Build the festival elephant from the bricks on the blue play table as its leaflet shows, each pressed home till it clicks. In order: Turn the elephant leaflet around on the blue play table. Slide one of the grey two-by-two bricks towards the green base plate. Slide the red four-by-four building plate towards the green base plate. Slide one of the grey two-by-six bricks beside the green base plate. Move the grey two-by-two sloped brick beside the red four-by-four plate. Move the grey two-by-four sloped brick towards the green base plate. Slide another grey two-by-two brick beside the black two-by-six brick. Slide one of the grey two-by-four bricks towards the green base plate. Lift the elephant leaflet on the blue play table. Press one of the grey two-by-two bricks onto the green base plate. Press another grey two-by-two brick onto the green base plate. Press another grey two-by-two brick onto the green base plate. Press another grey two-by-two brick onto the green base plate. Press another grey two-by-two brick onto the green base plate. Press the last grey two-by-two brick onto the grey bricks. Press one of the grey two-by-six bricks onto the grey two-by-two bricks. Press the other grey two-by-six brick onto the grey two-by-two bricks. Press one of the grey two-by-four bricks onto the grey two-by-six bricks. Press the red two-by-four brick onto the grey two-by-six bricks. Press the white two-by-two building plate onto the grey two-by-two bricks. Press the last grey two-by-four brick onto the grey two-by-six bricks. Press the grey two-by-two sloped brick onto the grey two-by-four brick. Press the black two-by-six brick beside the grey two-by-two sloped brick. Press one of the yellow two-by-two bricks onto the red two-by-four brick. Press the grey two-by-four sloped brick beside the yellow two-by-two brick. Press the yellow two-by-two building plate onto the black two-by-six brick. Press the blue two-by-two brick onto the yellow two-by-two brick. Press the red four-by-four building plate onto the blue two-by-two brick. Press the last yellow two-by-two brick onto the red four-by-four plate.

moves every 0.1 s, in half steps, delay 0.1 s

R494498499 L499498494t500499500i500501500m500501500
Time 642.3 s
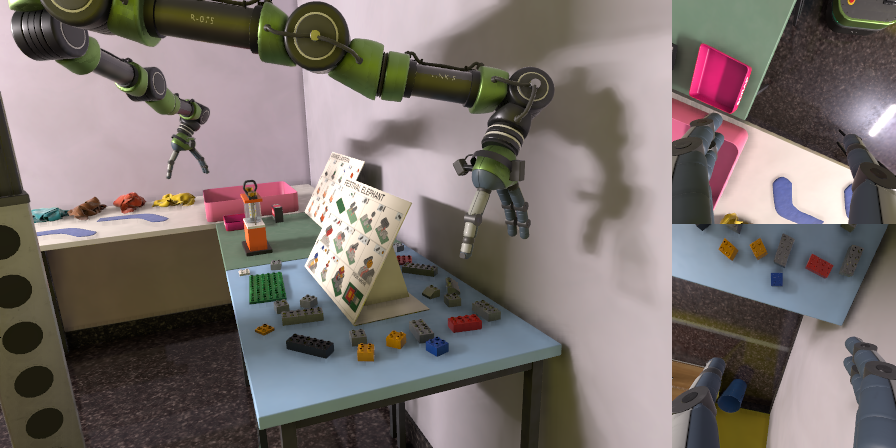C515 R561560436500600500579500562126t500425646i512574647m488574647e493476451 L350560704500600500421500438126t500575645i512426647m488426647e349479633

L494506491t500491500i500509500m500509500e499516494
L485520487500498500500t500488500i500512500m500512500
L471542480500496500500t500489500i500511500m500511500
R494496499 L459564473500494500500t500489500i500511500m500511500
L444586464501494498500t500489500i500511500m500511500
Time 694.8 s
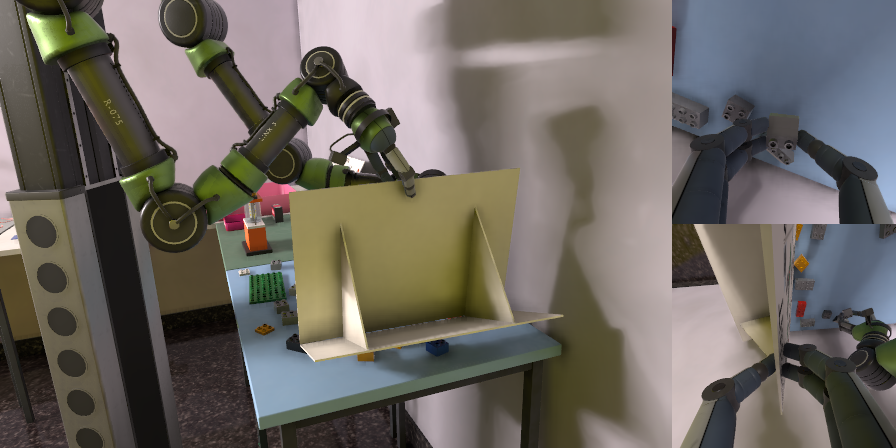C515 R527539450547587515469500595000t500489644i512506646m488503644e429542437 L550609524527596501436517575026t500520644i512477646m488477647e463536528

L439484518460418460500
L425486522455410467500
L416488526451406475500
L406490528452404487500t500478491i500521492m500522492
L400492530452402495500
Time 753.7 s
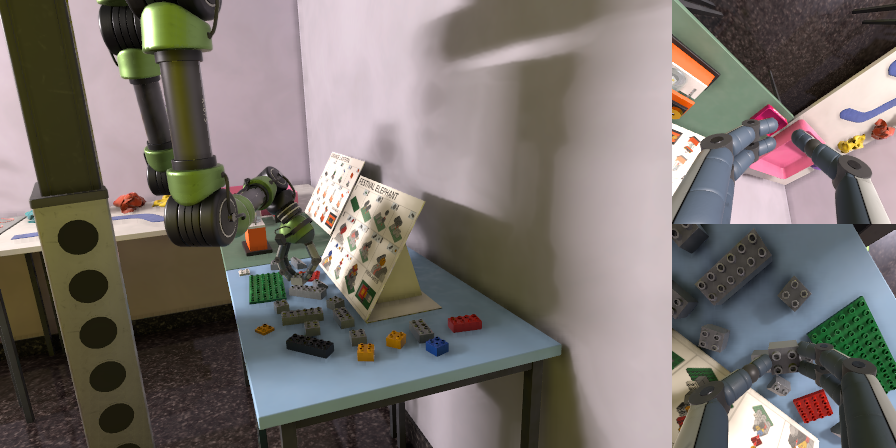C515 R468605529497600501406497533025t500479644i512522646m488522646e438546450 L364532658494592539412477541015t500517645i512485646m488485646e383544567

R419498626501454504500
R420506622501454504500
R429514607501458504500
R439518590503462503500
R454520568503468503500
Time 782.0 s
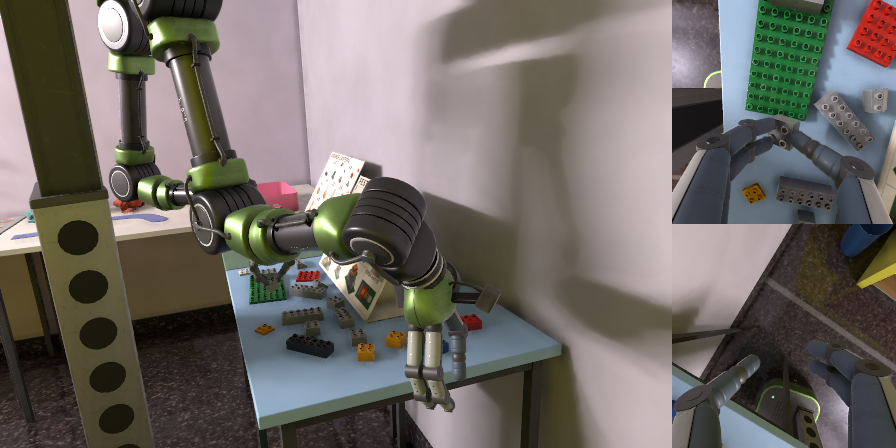C515 R529587379516598487444499417052t500465645i512534646m488534646e453544435 L452606528494599510596503526017t500515642i512481647m488481646e362543557

L480508599500510502500
L483512584500508502500
L488512562500506500500
L490512544502506500500
L493510524
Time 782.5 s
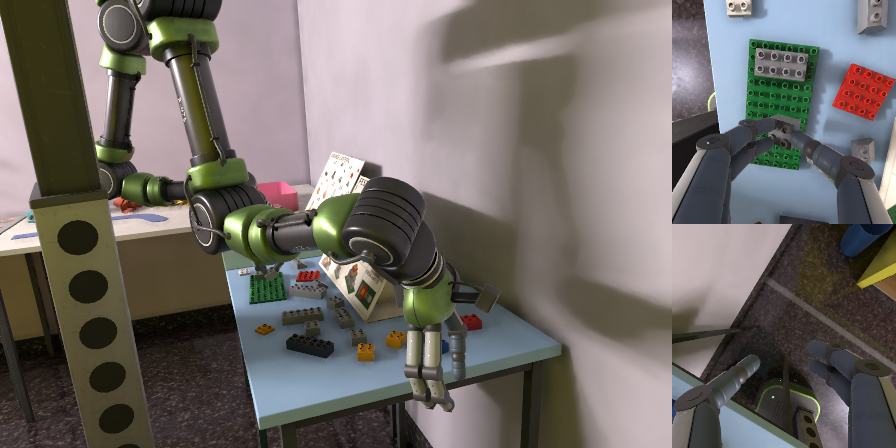C515 R529587379516598487444499417052t500465645i512534646m488534646e453544435 L448607548492599509598506520017t500515643i512482647m488481646e350541550

L496506511
hold
hold
hold
hold
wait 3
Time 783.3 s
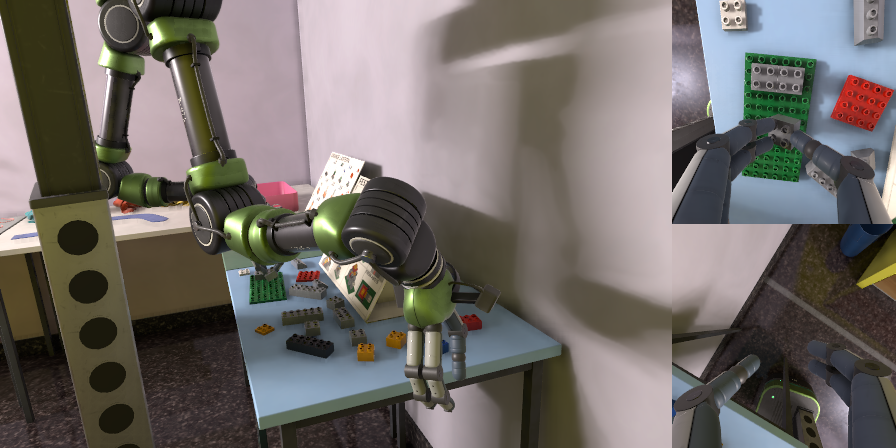C515 R529587379516598487444499417052t500465645i512534646m488534646e453544435 L448608551493599511598505518017t500515643i512482647m488481646e349540548

L497494488
L494488475
L491486453498500499500
L489488435t500484494i500520490
L488494414
L486498398500500498500
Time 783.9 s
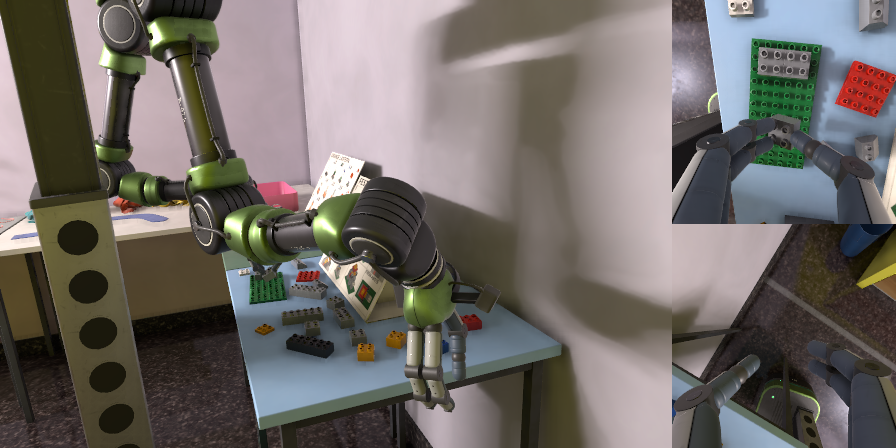C515 R529587379516598487444499417052t500465645i512534646m488534646e453544435 L447606543494599510598505518017t500516643i512482646m488482646e350540555

L483504385
L482510379497500497500
L484516387
L485520401
L489520425498500499500
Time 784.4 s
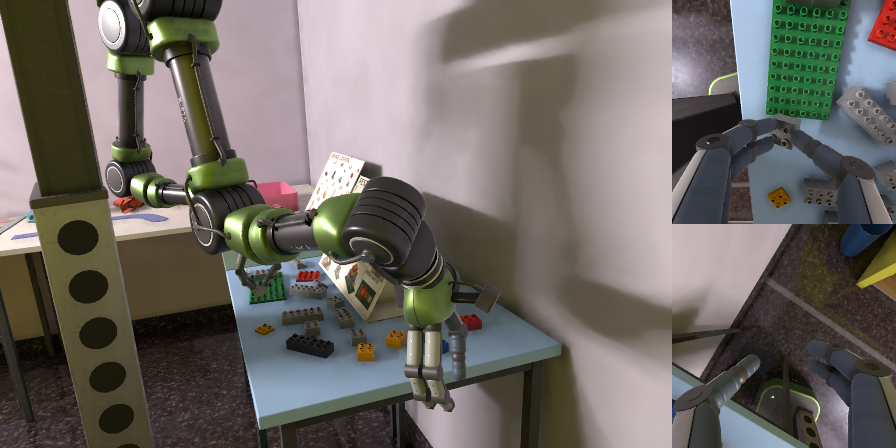C515 R529587379516598487444498417052t500465645i512534646m488534646e453544435 L444608519496599510598503518017t500516644i512482646m488482646e362543563

L491518445
L493512471
hold
hold
L498500500
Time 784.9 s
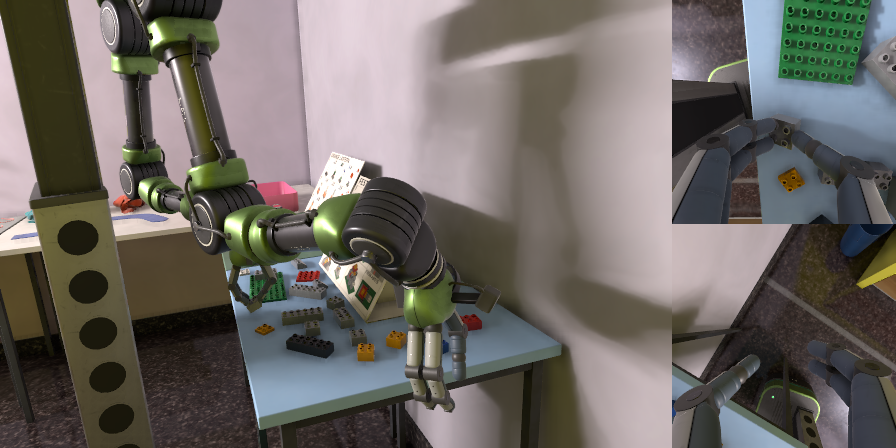C515 R529587379516598487444499417052t500465645i512534646m488534646e453544435 L443611509496600509598502518017t500516644i512482646m488482646e367544562

hold
L498502500
L498512500
L498522500
L498526500
L499522502
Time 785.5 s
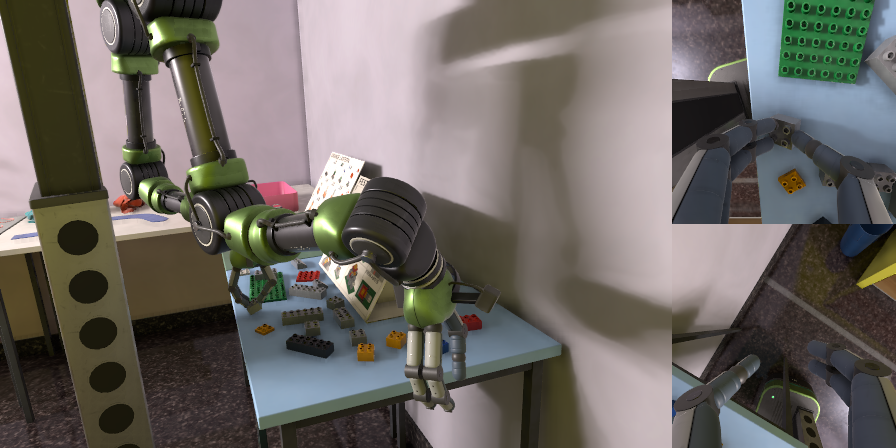C515 R529587379516598487444499417052t500465645i512534646m488534646e453544435 L443613509496600509598502518017t500516644i512482646m488482646e367544561

L498516500
hold
Lt500479490i500516494m500516495
hold
hold
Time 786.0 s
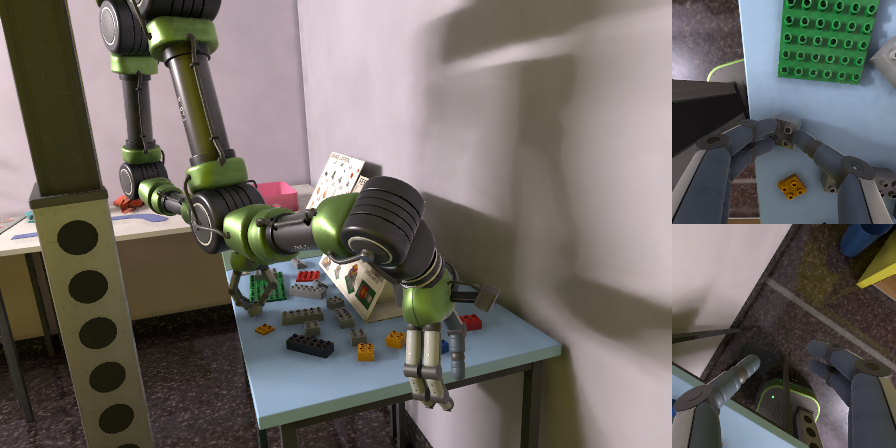C515 R529587379516598487444499417052t500465645i512534646m488534646e453544435 L443614510496600508598502517018t500517644i512483646m488482645e367544561

L500500500500500500500
hold
hold
Lt500483493i500519492m500519493
L498500500500500500500
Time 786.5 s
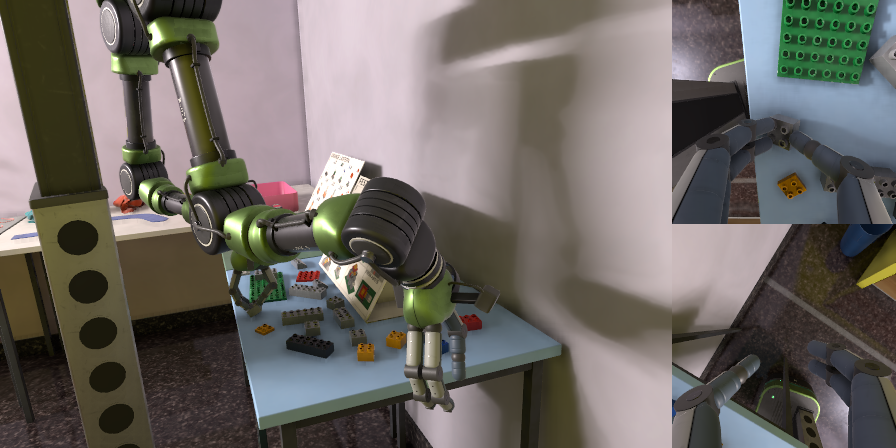C515 R529587379516598487444499417052t500465645i512534646m488534646e453544434 L443614509495600508598503517016t500514642i512481647m488480646e367544561

hold
hold
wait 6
Lt500490496i500512495m500512495
Lt500498499i500502499m500502499
Lt500501500i500499500m500499500
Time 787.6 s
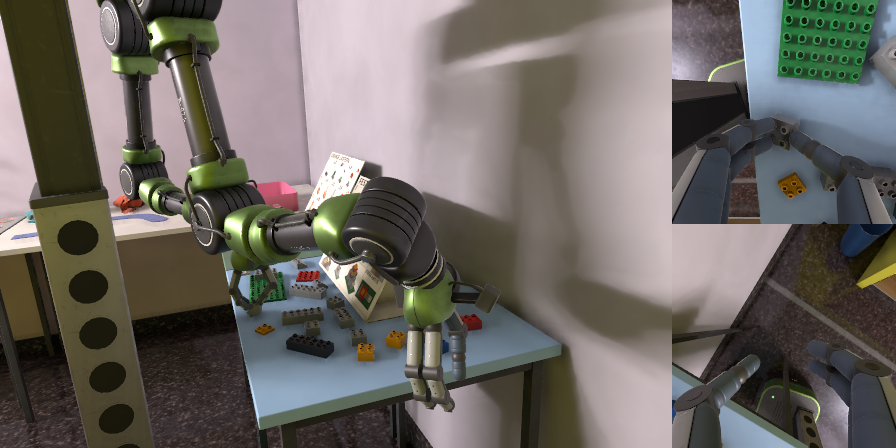C515 R529587379516598487444499417052t500465645i512534646m488534646e453544434 L443614509495600508598503517016t500514642i512481647m488481646e367544561

Lt500502500i500497500m500497500
L498500500t500503500i500496500m500496500
Lt500507501i500493500m500494500
Lt500516502i500487500m500487500
Lt500515502m500490500
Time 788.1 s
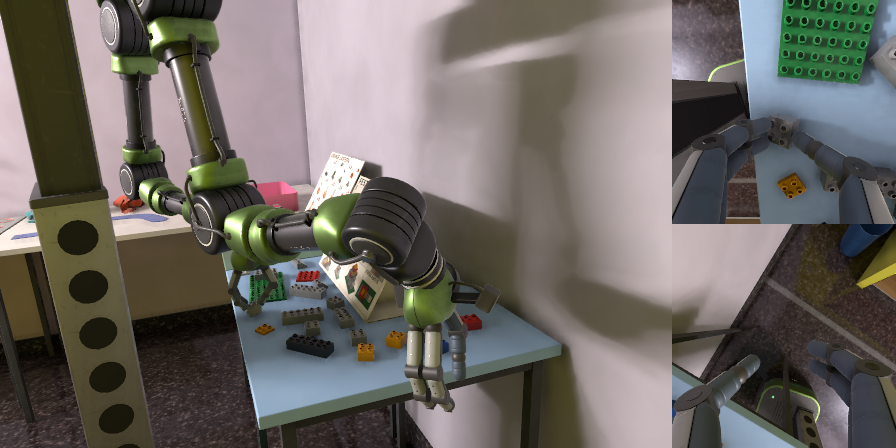C515 R529587379516598487444499417052t500465645i512534646m488534646e453544435 L443614509495600508598503517025t500518643i512477647m488476646e367544561

Lt500511502
Lt500506501
hold
hold
hold
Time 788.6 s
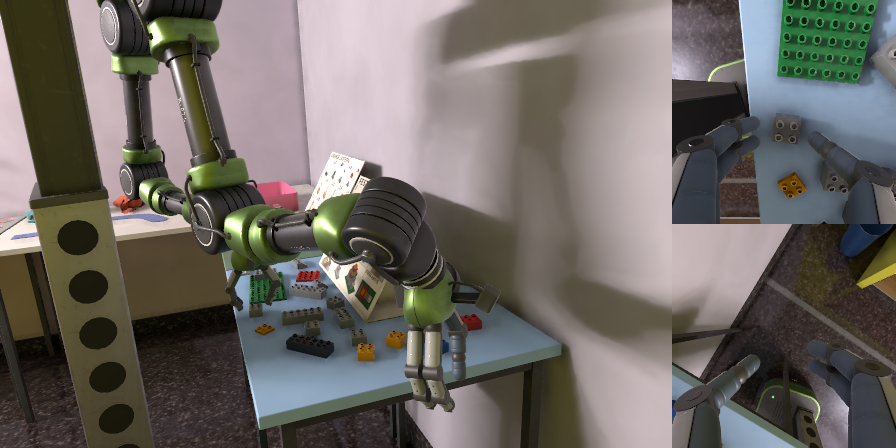C515 R529587379516598487444499417052t500465645i512534646m488534646e453544435 L443614509495600508598503517052t500535645i512466647m488466646e367544561

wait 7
L496498501
L496494501501498498500
L496482501
L498470500500500498500
L502468501492502500500
L507474504485502499500
L509484504483502498500
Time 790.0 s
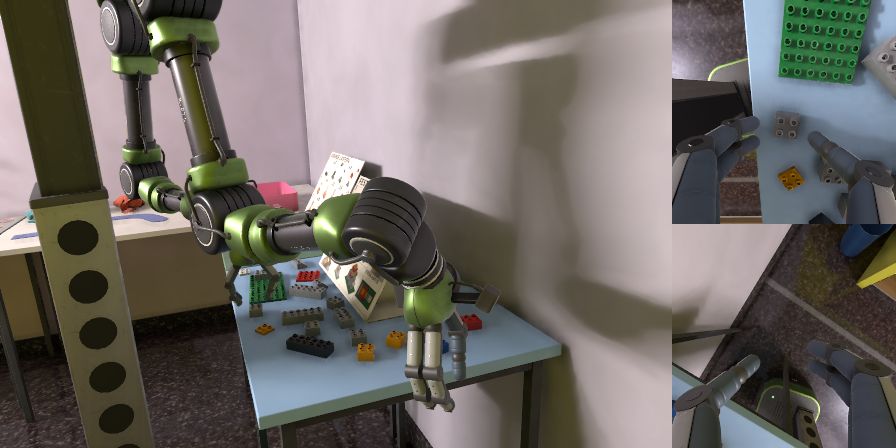C515 R529587379516598487444499417052t500465645i512534646m488534646e453544435 L443609509496600507598503517052t500535645i512466647m488466646e365543562

L509492504487502497500
L505496503491500498500
hold
hold
L498500500500500498500
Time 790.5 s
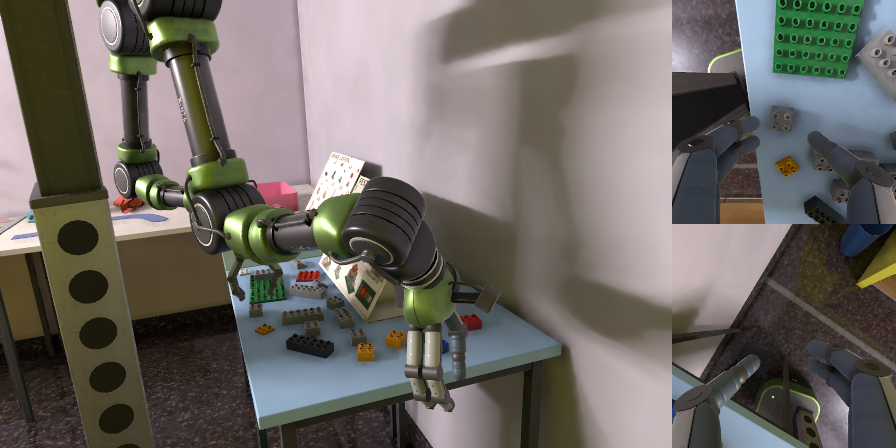C515 R529587379516598487444499417052t500465645i512534646m488534646e453544435 L445608510497600499599503517052t500535645i512466647m488466646e363543562

hold
hold
hold
L493522504500502500500t500495500i500506499m500505500
L489544505502504500500
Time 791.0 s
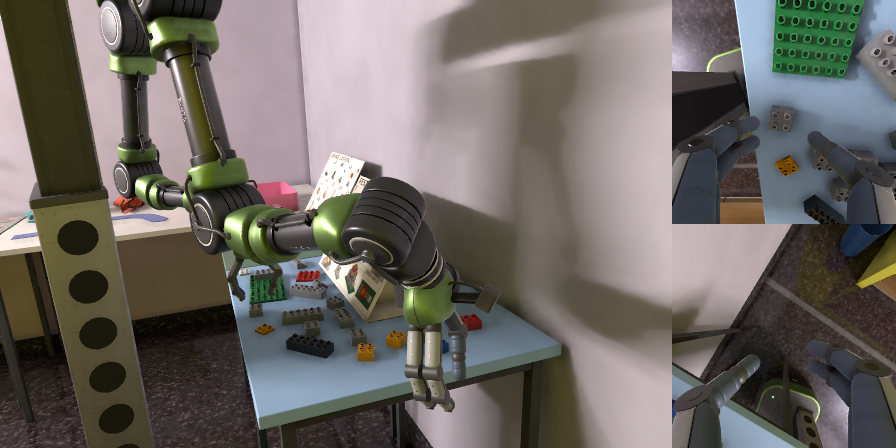C515 R529587379516598487444499417052t500465645i512534646m488534646e453544435 L445608510498600499599502516050t500534645i512467647m488467646e363543563

L489554505i500505500m500505500
L494544501t500496500i500504500m500505500
L498526500500502500500t500496500i500504500m500505500
Lt500496500i500505500m500505500
Lt500496500i500505500m500505500
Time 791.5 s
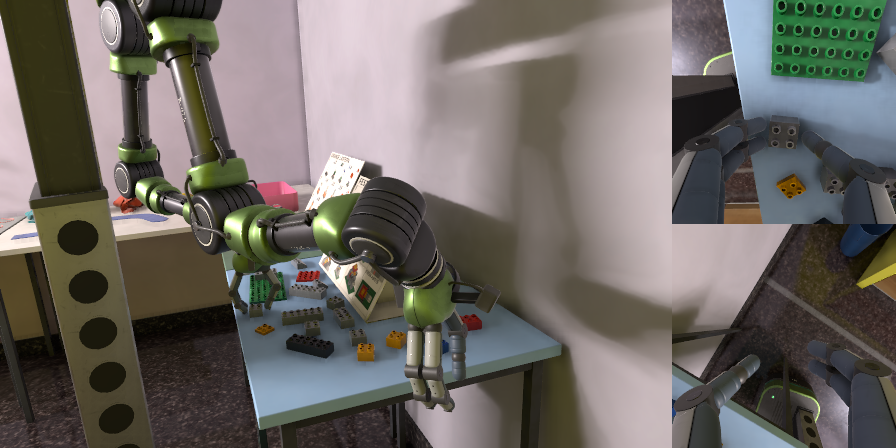C515 R529587379516598487444499417052t500465645i512534646m488534646e453544435 L444617510498600500599502514036t500527645i512474646m488475646e363543563

Lt500496500i500504500m500505500
Lt500496500i500504500m500505500
Lt500499500i500504500m500505500
Li500501500m500501500
Lt500490497i500507498m500507498
Lt500480493i500513496m500514495
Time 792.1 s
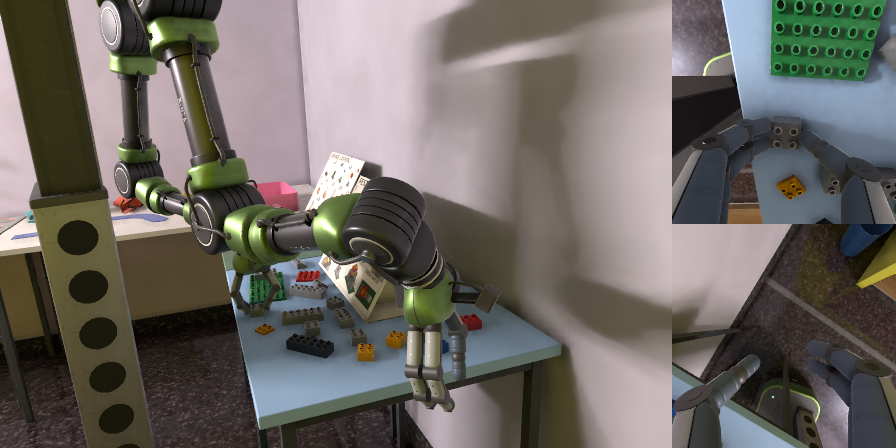C515 R529587379516598487444499417052t500465645i512534646m488534646e453544435 L444617510498600500599502514028t500524645i512478647m488479647e363543563

Lt500474489i500518493m500519492
Lt500476490i500519493m500520492
Li500520493m500521492
hold
L498498500
L498490500
L498478500
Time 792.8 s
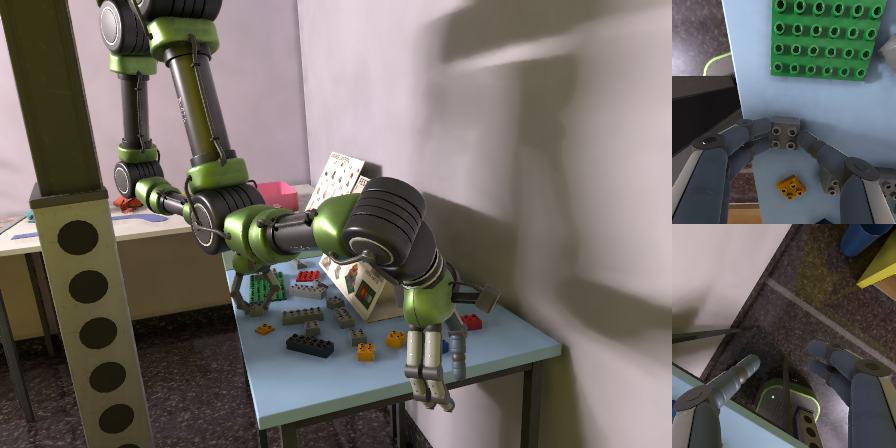C515 R529587379516598487444499417052t500465645i512534646m488534646e453544435 L444617510498600500599502514026t500522644i512479646m488479647e363543563

L498462500
L497450507
L501448531
L504456561499498502500
L510468594
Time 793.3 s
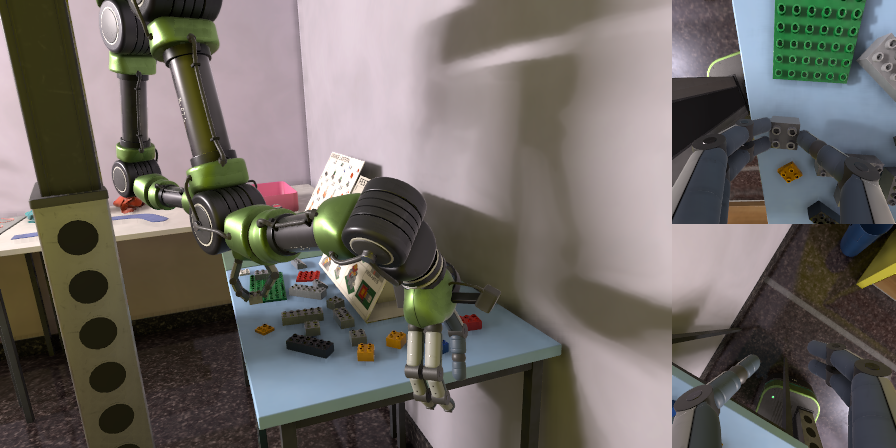C515 R529587379516598487444499417052t500465645i512534646m488534646e453544435 L444608512498600500599502514026t500522644i512479646m488479647e361542564

L511480617499496502500
L514490628500498502500
L514500628500498502500
L511508617
L511514598502498501500
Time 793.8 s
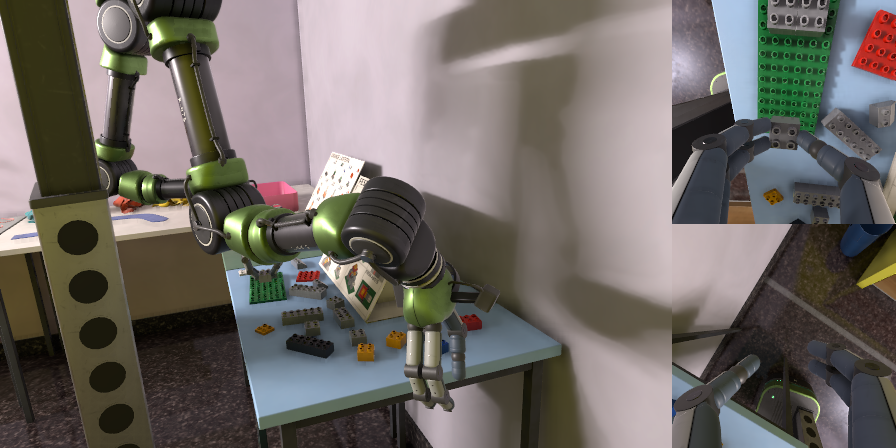C515 R529587379516598487444499417052t500465645i512534646m488534646e453544435 L447605540495600498599505516026t500522644i512479646m488479647e348540552

L508516576
L507516556
L501512533
L499506515500500500500
hold
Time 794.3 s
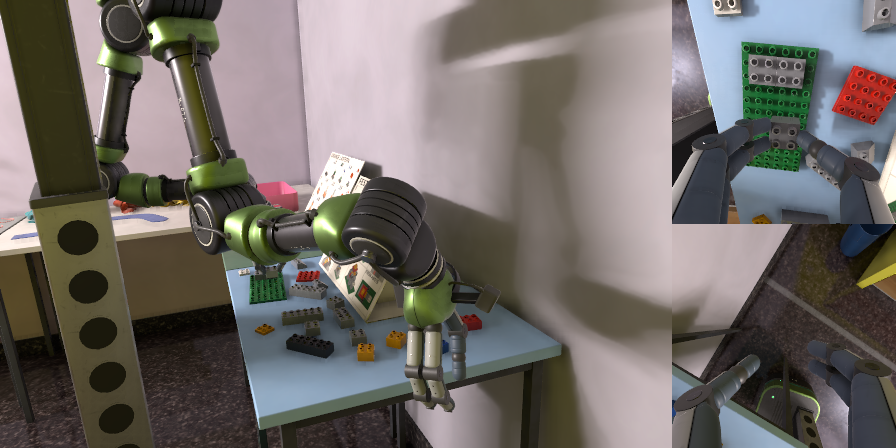C515 R529587379516598487444499417052t500465645i512534646m488534646e453544435 L448608551494600499598506517026t500522644i512479646m488479647e348540544

hold
hold
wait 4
L496512501500502500500
L496524499502504500500
L496532499
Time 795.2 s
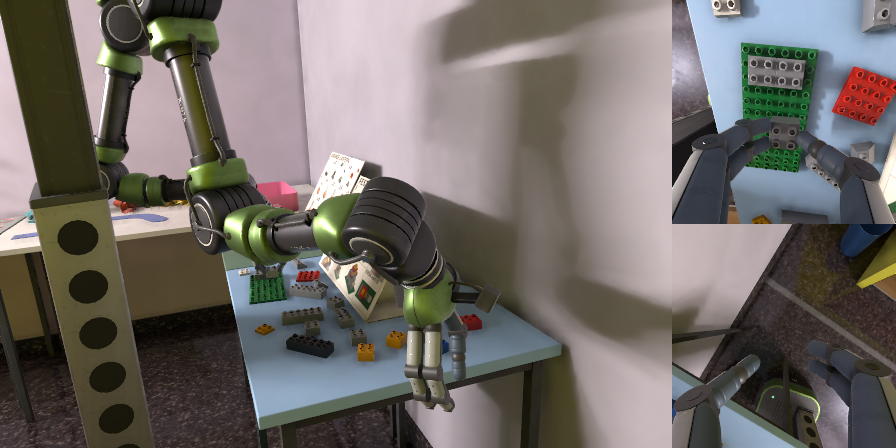C515 R529587379516598487444499417052t500465645i512534646m488534646e453544435 L448609551494600499598506516026t500522644i512479646m488479647e349540544

L498530500
L498524500
L498516500
L498508500
hold
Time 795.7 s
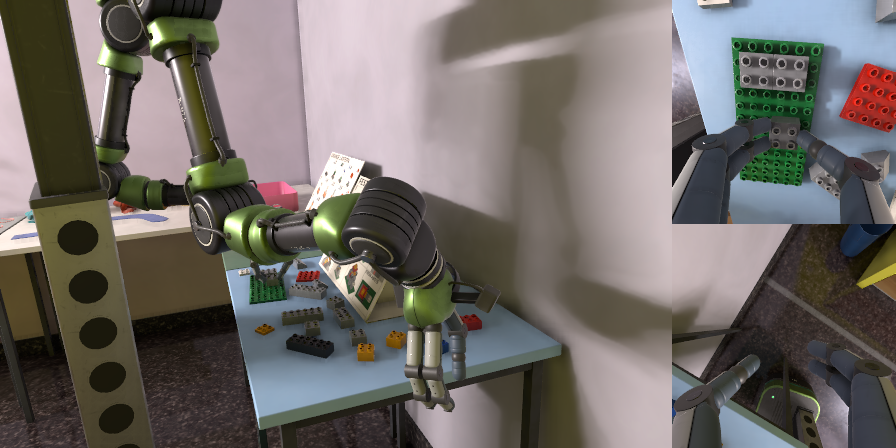C515 R529587379516598487444499417052t500465645i512534646m488534646e453544435 L448615551495600500599505515026t500522644i512479646m488479647e349540544

hold
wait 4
L498508500
L498516500498502500500
L496522501499502502500
L496522501
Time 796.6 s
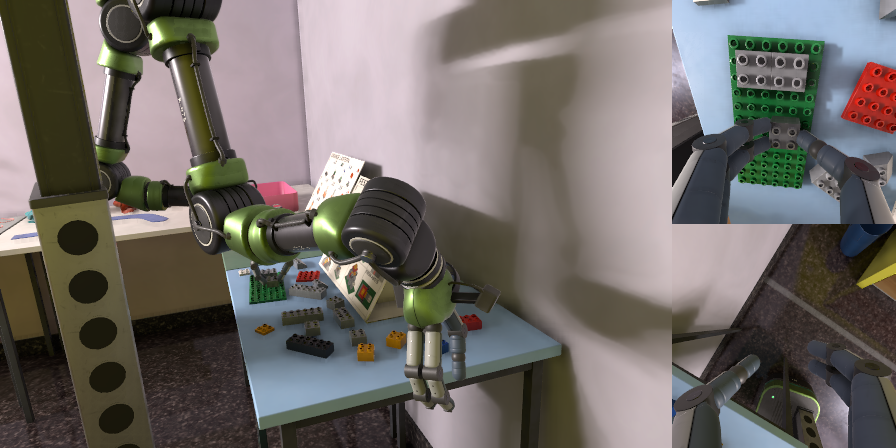C515 R529587379516598487444499417052t500465645i512534646m488534646e453544435 L448616551495600500599505515025t500521644i512479646m488479646e349540544

L496522501t500478491i500521492m500522491
Lt500477490i500520493m500520492
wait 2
L496506501t500488496i500511497m500511497
L496496501500500500500t500501500i500501500m500501500
L496494501t500502500i500499500m500499500
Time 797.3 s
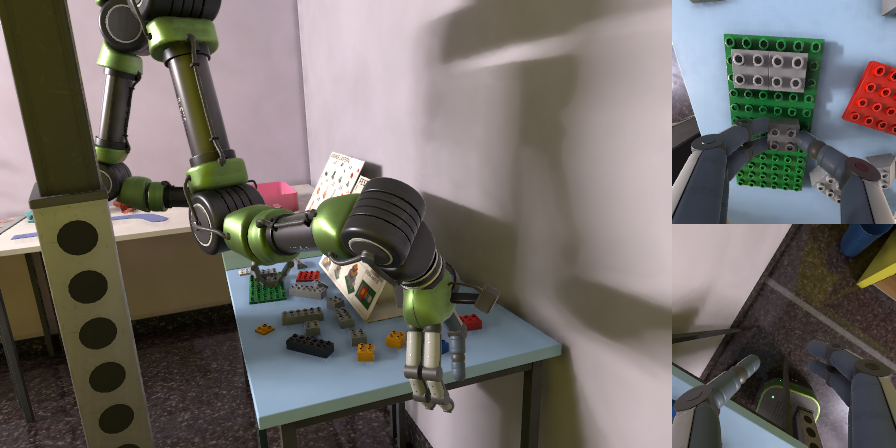C515 R529587378516598487444499417052t500465645i512534646m488534646e453544435 L448616551494600499599506514026t500521643i512478646m488479646e350541544

Lt500502500i500497500m500497500
Lt500503500i500496500m500497500
Lt500505501i500495500m500494500
Lt500505501
Lt500503501
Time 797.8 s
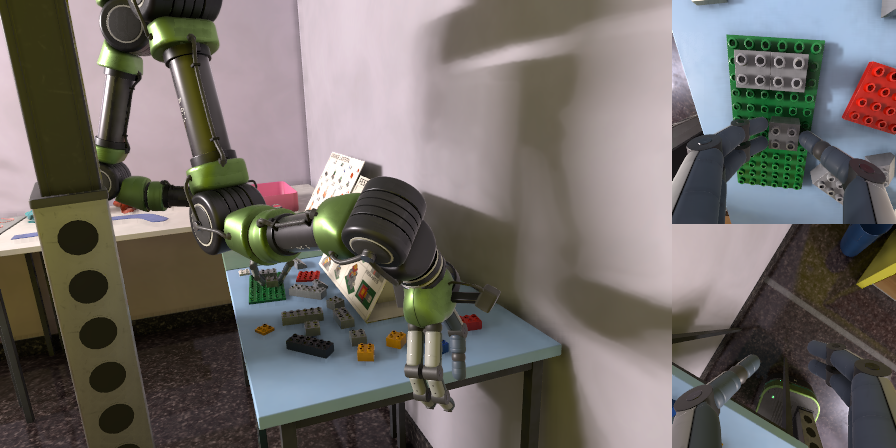C515 R529587379516598487444499417052t500465645i512534646m488534646e453544434 L448616551494600499599506514035t500526644i512474647m488474647e349540544

Lt500502501m500499500
hold
hold
L498490500t500506500i500495500m500495500
L498478500
L498460500
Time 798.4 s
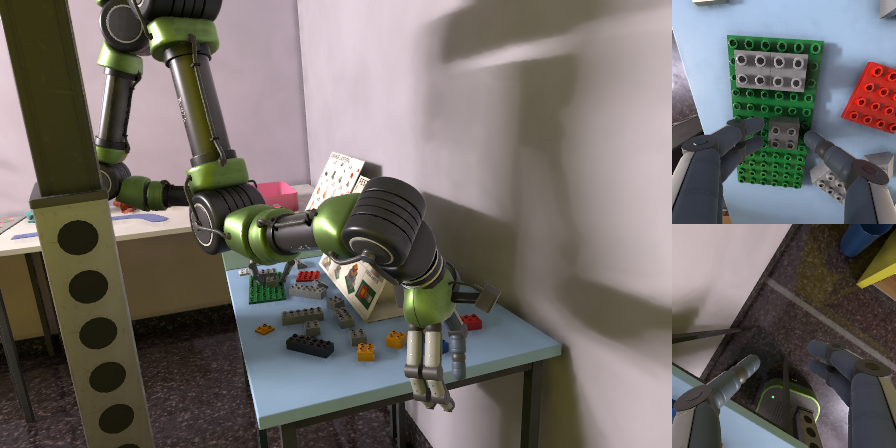C515 R529587379516598487444499417052t500465645i512534646m488534646e453544434 L448615551494600499599506514046t500532645i512469647m488469647e349540544

L501450496
L513452478
L530460454500500498500
L552470422
L569476400
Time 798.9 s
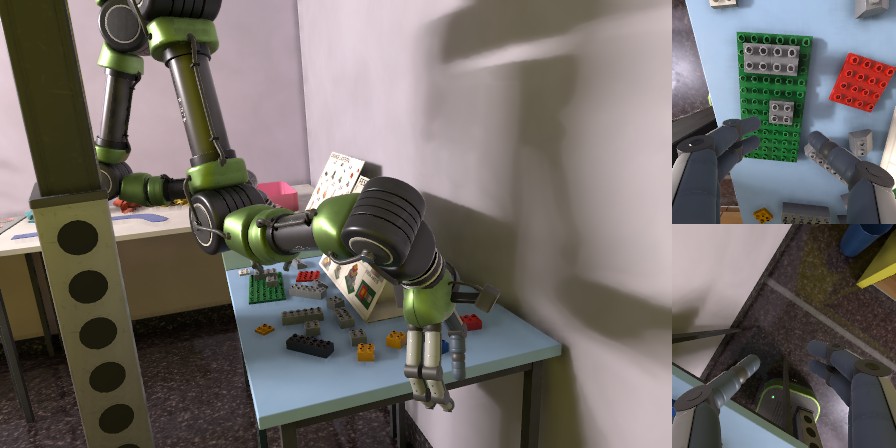C515 R529587379516598487444499417052t500465645i512534646m488534646e453544435 L451606546495600500599505514052t500535645i512467647m488466647e350541546

L579482383
L586486375500498498500
L587490371
L587494371
L585496371
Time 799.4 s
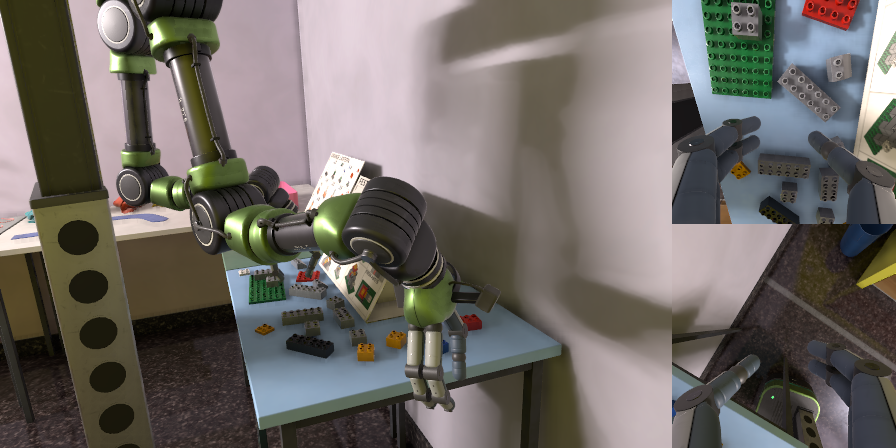C515 R529587379516598487444498417052t500465645i512534646m488534646e453544435 L469603520496600500599504515052t500535645i512467647m488466647e371546550

L585500371500500498500
L583504372
L583506372
L582510376497500497500
L581512380
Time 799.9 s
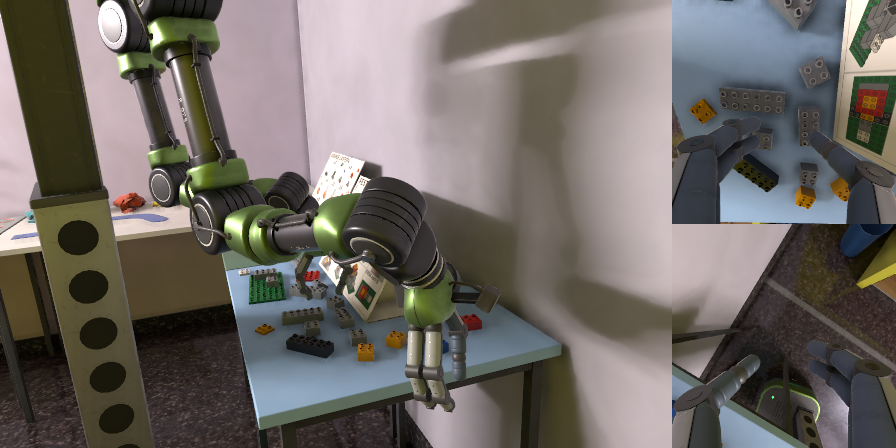C515 R529587379516598487444498417052t500465645i512534646m488534646e453544435 L490604490496600500599504515052t500535645i512467647m488466647e401544534

L570516393
L558516413
L541516437500500498500
L527512457
L513508476
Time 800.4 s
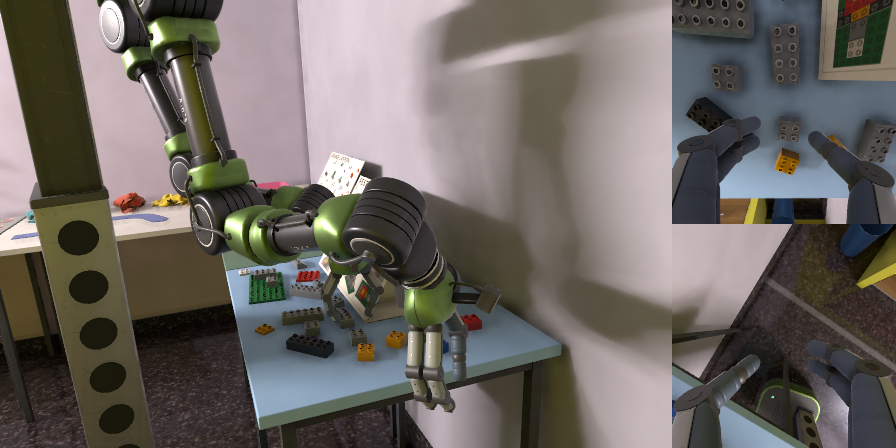C515 R529588378516598487444499417052t500465645i512534646m488534646e453544435 L502607472497600500599503515052t500535645i512467647m488466647e416537521

hold
hold
hold
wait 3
L500520500t500495500i500505500m500505500
L502540500500502498500
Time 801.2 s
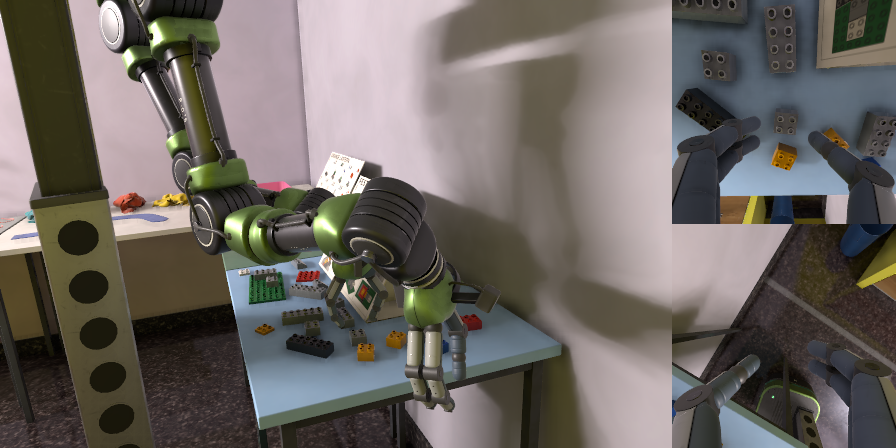C515 R529587379516598487444499417052t500465645i512534646m488534646e453544435 L503608470498600500599502515052t500535645i512467647m488466647e419535519

L502548500i500505500m500505500
L500540500t500496500i500505500m500505500
L498524500t500496500i500505500m500505500
Lt500496500i500505500m500505500
Lt500496500i500505500m500505500
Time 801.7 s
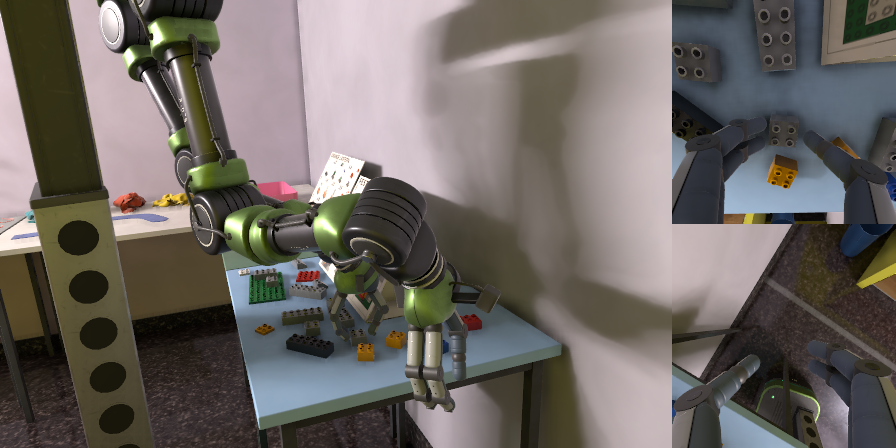C515 R529587379516598487444499417052t500465645i512534646m488534646e453544435 L504616470498600499599502514038t500529645i512474647m488474647e421533517

Lt500496500i500505500m500505500
Lt500496500i500505500m500505500
Lt500501500i500505500m500505500
Lt500496499i500504499m500503499
Lt500485495i500510496m500510496
Lt500475490i500516493m500516493
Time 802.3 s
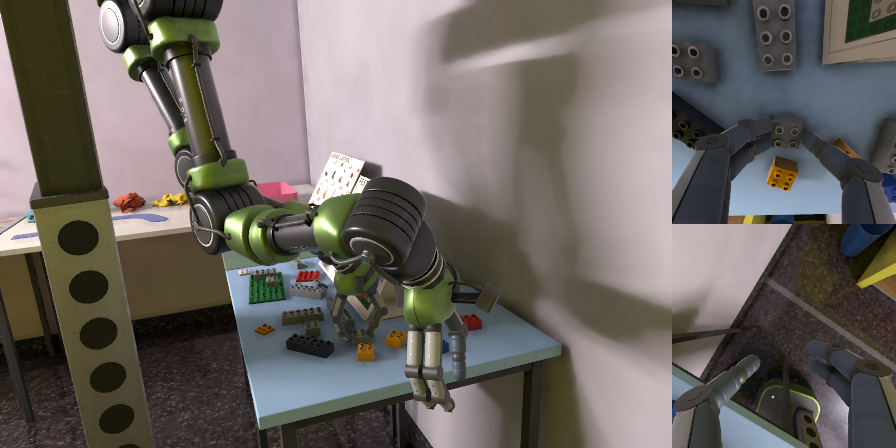C515 R529587379516598487444499417052t500465645i512534646m488534646e452544435 L504617470498600499599502514028t500525645i512480647m488480647e421533517

Lt500475489i500518493m500518493
Lt500476490i500519493m500519493
hold
hold
L498488500
L498478500
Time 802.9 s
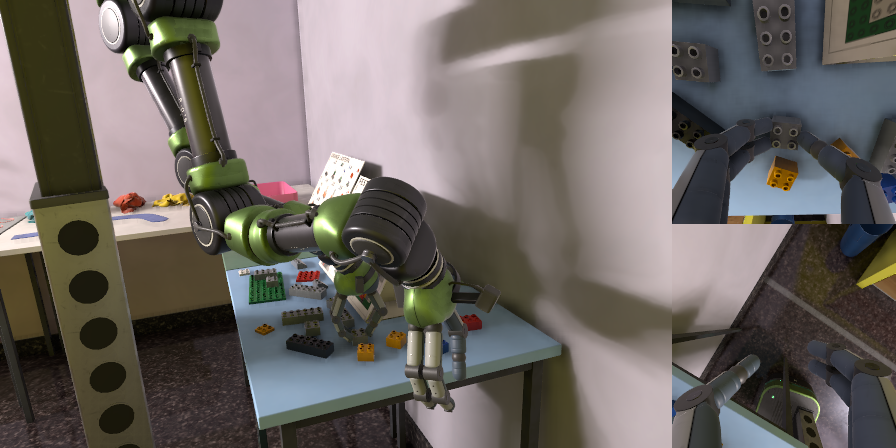C515 R529587379516598487444499417052t500465645i512534646m488534646e453544435 L504617470498600499599502514026t500522644i512480646m488480646e421533517

L498460500
L495448503500496500500
L482450521500480500500
L464460541500460500500
L441470571498442500500
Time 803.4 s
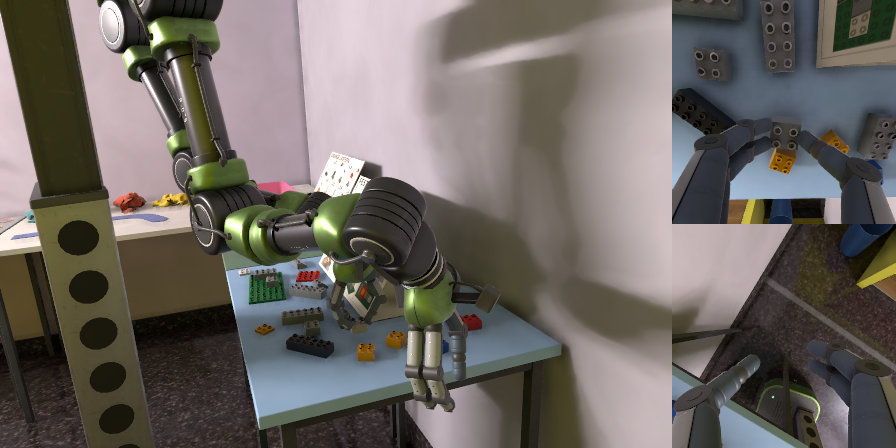C515 R529587379516598487444499417052t500465645i512534646m488534646e453544435 L503609471499600499598502517026t500522644i512480646m488480646e418535519

L422474596498432500500
L406478615498430500500
L399482622500430500500
L396488625500434502500
L396492627500438502500
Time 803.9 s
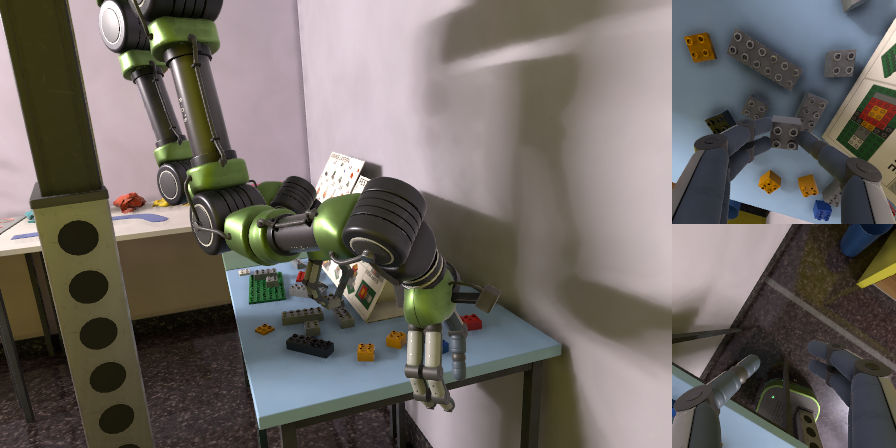C515 R529587379516598487444499417052t500465645i512534646m488534646e453544435 L485603493500600497577502564026t500522644i512480646m488480646e399544535

L395498629500440502500
L395500629500442502500
L395504629500440502500
L395506629500440502500
L395512629499436502500
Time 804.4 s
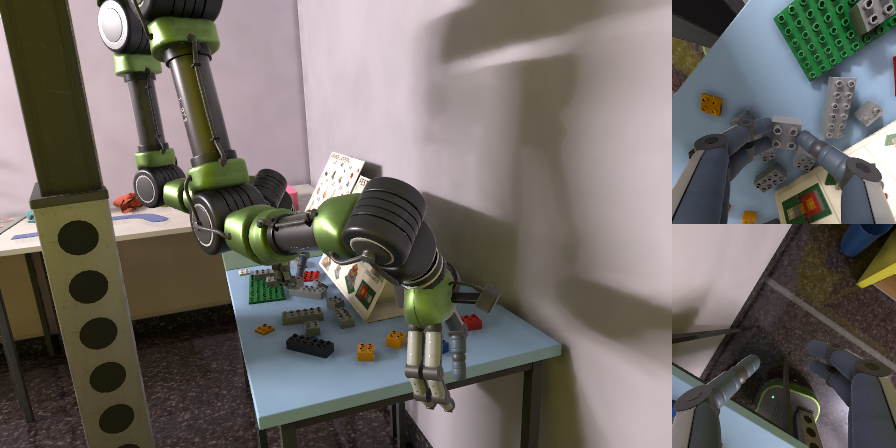C515 R529587379516598487444499417052t500465645i512534646m488534646e453544435 L463603520501600496541503591026t500522644i512480646m488480646e377546549

L398516627499434502500
L407520612499436502500
L421520592500442502500
L442518569500452502500
L460516548500462502500
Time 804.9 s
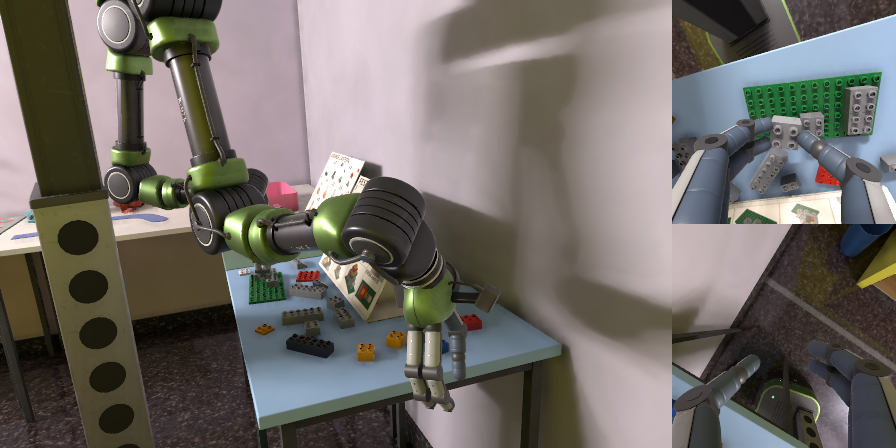C515 R529587379516598487444499417052t500465645i512534646m488534646e453544434 L445606543502600495500505600026t500522644i512480646m488480646e361544552

L478510528500476502500
hold
hold
L498500500
Lt500478491i500520492
